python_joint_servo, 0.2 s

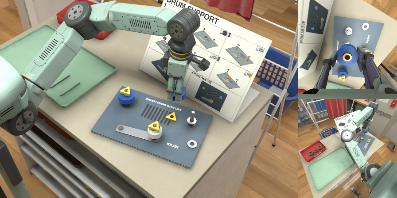R joints -5 117 76 84 63 106 -19, 600 -343 153, -1 1 -100, -92 -40 1, 53. Torso joints 579. Base. Camera -75 -801 980, 52 44 -73, 65 -76 0
arm.servo_j([-0.091, 2.042, 1.326, 1.458, 1.098, 1.848, -0.332])
arm.gripper.move(0.053)
torso.move(0.579)
base.move(0.000, 0.000, 0.000)

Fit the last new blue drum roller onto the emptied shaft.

arm.servo_j([0.034, 2.020, 1.388, 1.338, 1.165, 1.833, -0.229])
arm.gripper.move(0.044)
